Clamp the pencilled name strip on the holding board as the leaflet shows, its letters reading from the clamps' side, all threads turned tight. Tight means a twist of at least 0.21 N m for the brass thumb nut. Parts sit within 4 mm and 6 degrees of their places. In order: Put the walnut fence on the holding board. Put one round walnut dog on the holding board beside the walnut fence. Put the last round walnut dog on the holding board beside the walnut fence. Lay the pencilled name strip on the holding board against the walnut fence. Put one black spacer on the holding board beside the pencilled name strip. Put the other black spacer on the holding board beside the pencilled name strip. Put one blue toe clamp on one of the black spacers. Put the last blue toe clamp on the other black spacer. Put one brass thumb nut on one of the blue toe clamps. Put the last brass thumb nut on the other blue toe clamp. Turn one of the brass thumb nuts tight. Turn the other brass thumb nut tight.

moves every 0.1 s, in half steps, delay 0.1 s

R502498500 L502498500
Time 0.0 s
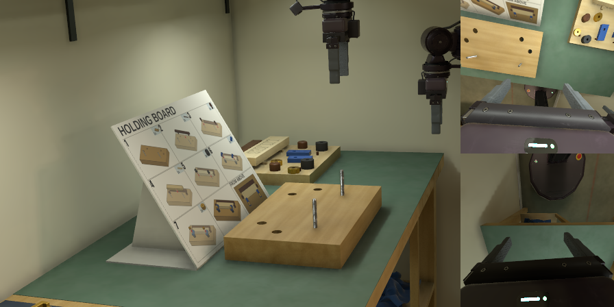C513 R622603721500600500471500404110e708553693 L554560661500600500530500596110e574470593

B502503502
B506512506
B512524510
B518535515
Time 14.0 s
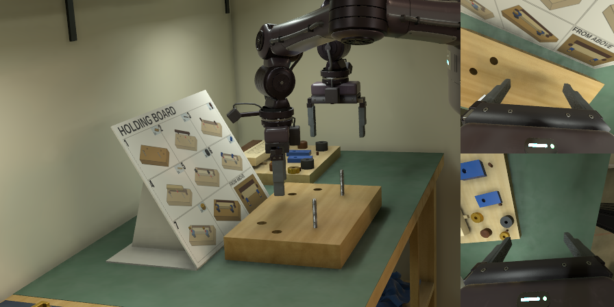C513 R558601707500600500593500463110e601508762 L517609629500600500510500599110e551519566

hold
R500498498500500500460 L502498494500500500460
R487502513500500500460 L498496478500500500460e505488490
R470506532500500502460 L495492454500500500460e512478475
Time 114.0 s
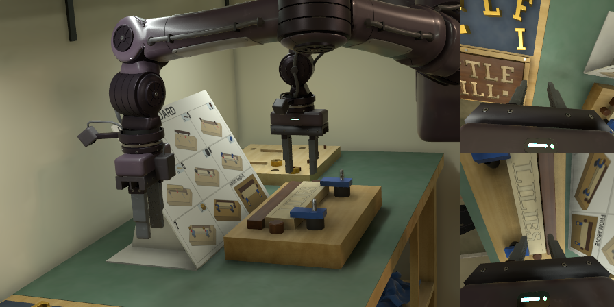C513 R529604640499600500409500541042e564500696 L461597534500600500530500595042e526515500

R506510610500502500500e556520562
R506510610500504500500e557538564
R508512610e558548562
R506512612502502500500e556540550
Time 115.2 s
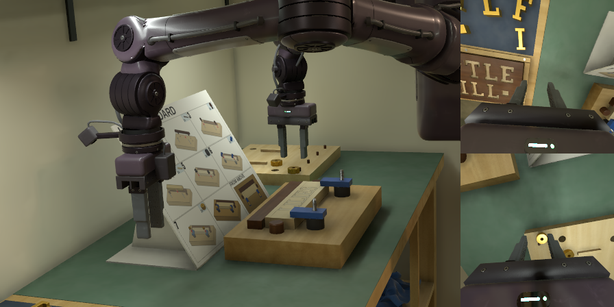C513 R531612707500600499411500546042e598515724 L461597534500600500530500595042e526515500

R501500514
hold
hold
hold
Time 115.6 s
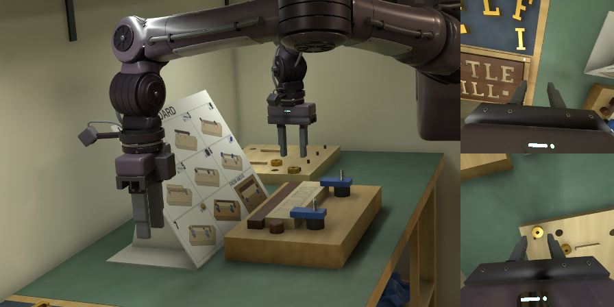C513 R531613711500600499411500546042e599516724 L461597534500600500530500595042e526515500

hold
hold
R502498498
hold
R502498498
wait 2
R502520500
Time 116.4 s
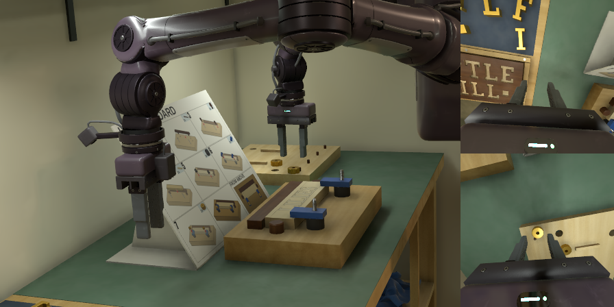C513 R531613711500600500411500546042e599516724 L461597534500600500530500595042e526515500

R500538498502500500500e484522501
R500540500e482528501
R502532500e486526501
R502518500
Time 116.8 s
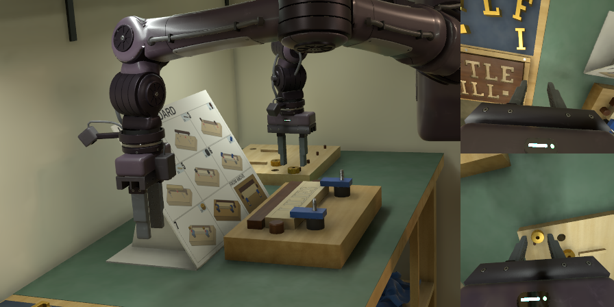C513 R530619711500600500411500546042e597520725 L461597534500600500530500595042e526515500

hold
hold
R504498500500500500460
R502498500500500500460
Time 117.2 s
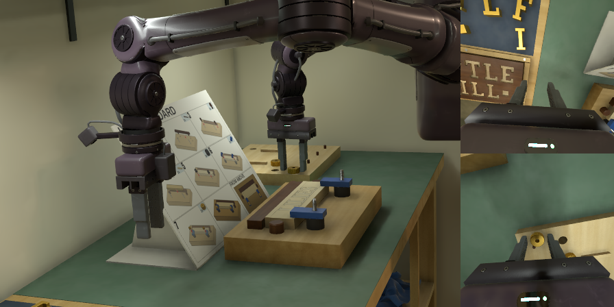C513 R530622711500600500411500546042e597522725 L461597534500600500530500595042e526515500

R502498500500500500460
hold
R502500500500500500471
hold
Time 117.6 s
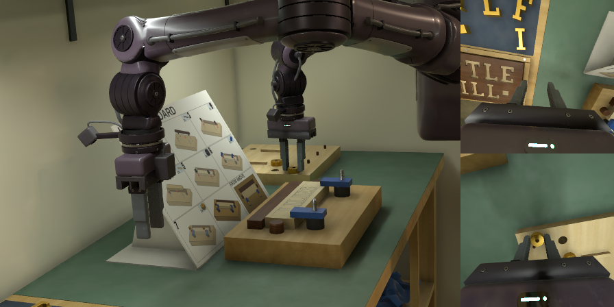C513 R530621711500600500411500546029e597521725 L461597534500600500530500595042e526515500

R502498500
R502494500
R502490500
R502484500
R504478498
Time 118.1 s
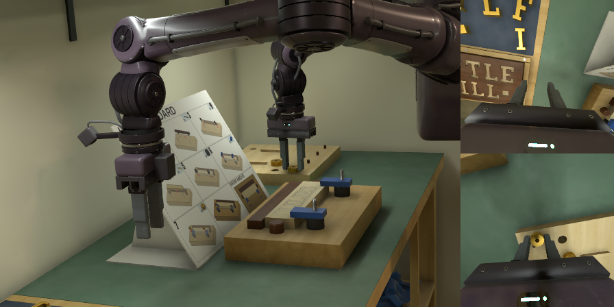C513 R530621711500600500411500546029e597521725 L461597534500600500530500595042e525515500

R503470490
R502468476
R500474446
R500482418
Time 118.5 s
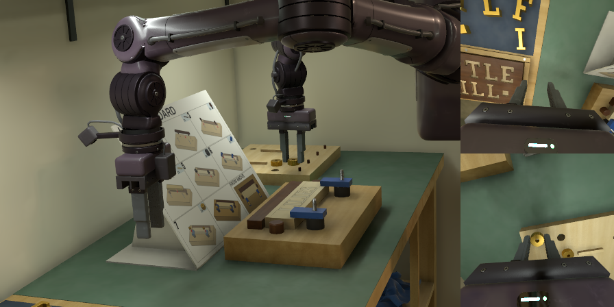C513 R530615708500600500411500546029e598520725 L461597534500600500530500595042e526515500

R501484402
R503482392e453484481
R502482390e444480474
R502482390
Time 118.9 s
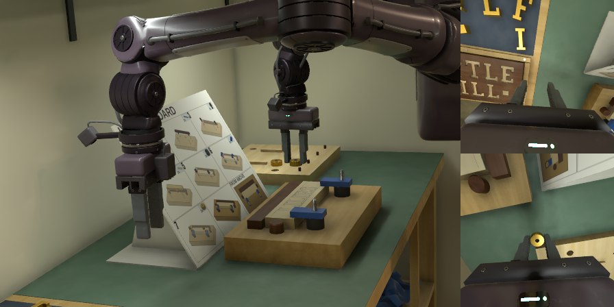C513 R530611688500600501411500546029e591517722 L461597534500600500530500595042e525515500

R502482390
R500482390e433482459
R500482390e430466443
R502482390e431466437
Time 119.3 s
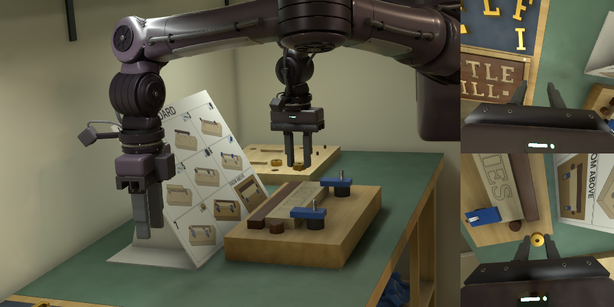C513 R530608663500600501411500546029e577513714 L461597534500600500530500595042e526515500

R502482390e433480434
R502484390e435492430
R501486392e439496426
R501486392e444496420
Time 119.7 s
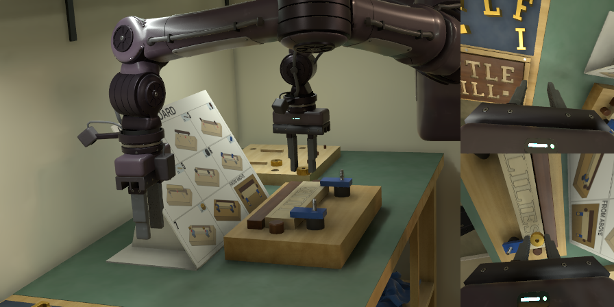C513 R530604638500600501411500546029e562508699 L461597533500600500530500595042e526515500

R503484392e450494411
R503484392e461478404
R503486394e471476402
R503488400
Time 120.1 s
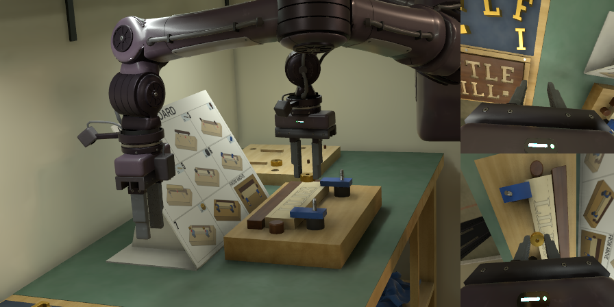C513 R530601614500600501411500546029e552505679 L461597534500600500530500595042e526515500

R502494416
R501500432
R503504454
R502508474
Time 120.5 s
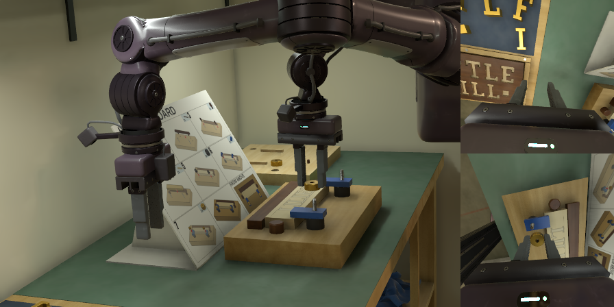C513 R530600594500600501411500546029e547504662 L461597533500600500530500595042e525515500

R503506490
R502500498
hold
hold
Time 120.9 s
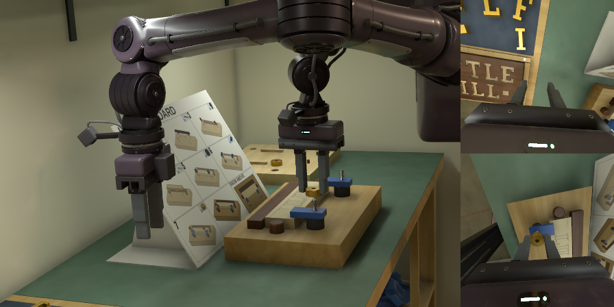C513 R530601590500600500411500546029e547506658 L461597534500600500530500595042e525515500

hold
hold
R504498504
R504500506
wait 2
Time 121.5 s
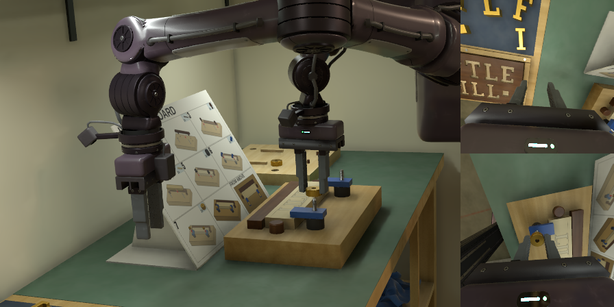C513 R531601591500600500411500546029e547506658 L461597533500600500530500595042e525515500

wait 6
R504500500
R504504500
R504506500
R502506500
R502508500
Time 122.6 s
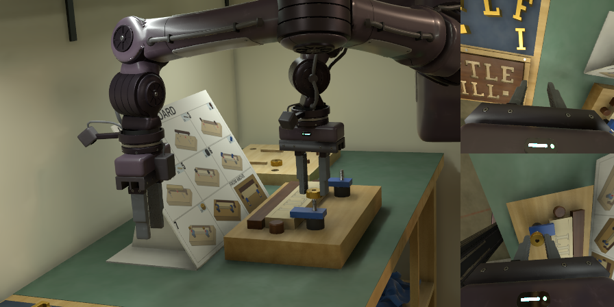C513 R531602591500600500411500546029e546506658 L461597533500600500530500595042e525515500

R502510502
R504514502
R504518502
R502516502
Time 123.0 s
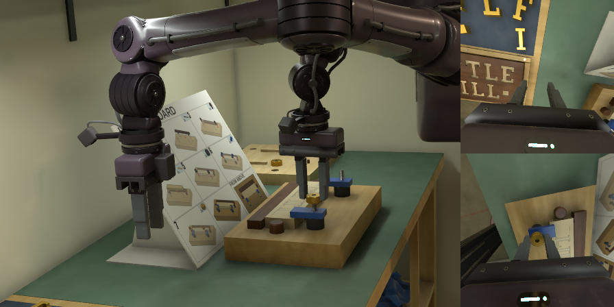C513 R531605591500600500411500546029e546508658 L461597533500600500530500595042e525515500

R502510502
R504504502
hold
hold
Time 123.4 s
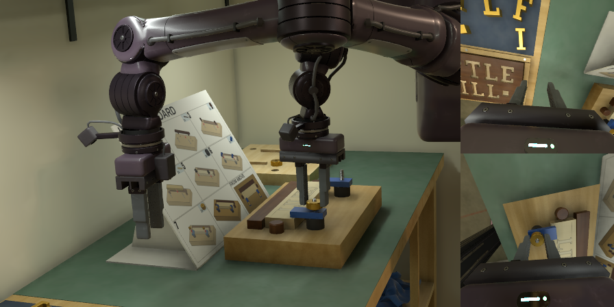C513 R531607590500600500411500546029e545509657 L461597533500600500530500595042e525515500

R502498502
hold
hold
hold
R502498502500500500513
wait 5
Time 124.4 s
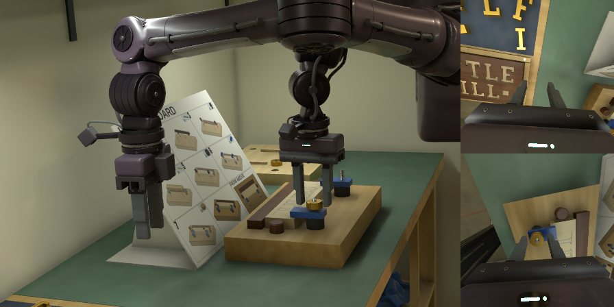C513 R530607591500600500411500546042e545509657 L461597534500600500530500595042e525515500

hold
R504494502
R504488502
R504480502
R502476504
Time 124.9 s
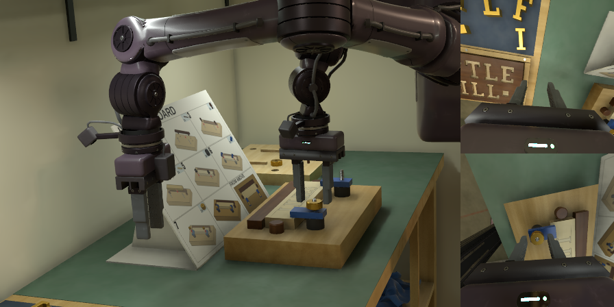C513 R531606591500600500411500546042e545508658 L461597533500600500530500595042e525515500

R503474514500502502500
R502478532
R499488566500504500500
R497500594500506498500
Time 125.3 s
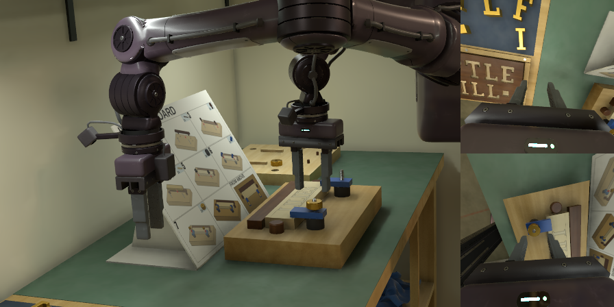C513 R530601595499600500412499547042e547505662 L461597533500600500530500595042e525515500

R498506610498508500500
R498510618500508500500
R498510618500508500500
R496508617500508500500
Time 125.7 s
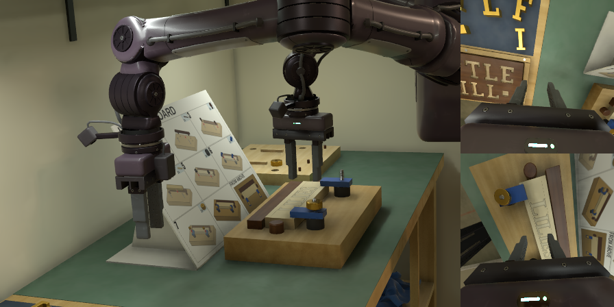C513 R529603620500600500415500552042e553505682 L461597534500600500530500595042e525515500

R496508619502508500500e554498578
R496510619502506500500e557500572
R496510619500506500500e559506566
R496510621500508500500
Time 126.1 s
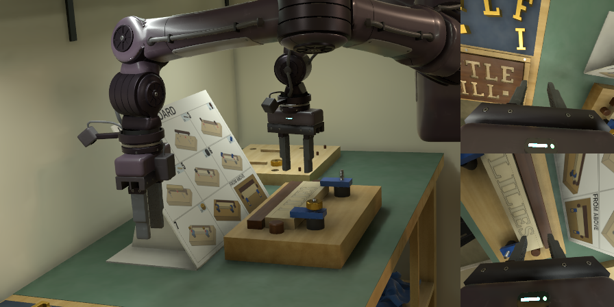C513 R527605646500600500418500557042e565506701 L461597533500600500530500595042e526515500

R496510621502508500500
R496510619502508500500
R496508619500508500500
R496508619500508500500e548510531
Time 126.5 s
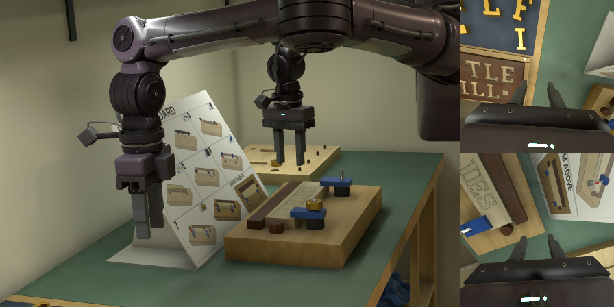C513 R526607673500600500421500562042e578508713 L461597534500600500530500595042e526515500

R496510619502508500500e538508521
R496510617502508502500e534522522
R496510617500508502500e532530522
R498510618500506500500
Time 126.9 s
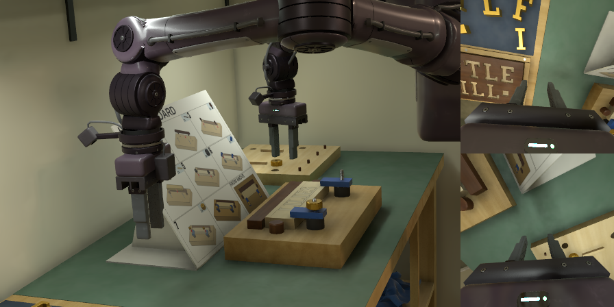C513 R524610699500600500425500566042e589512720 L461597534500600500530500595042e526515500

R496508617502506500500
R495508607502508500500
R496506590e494518502
R499504570500504500500e492522503
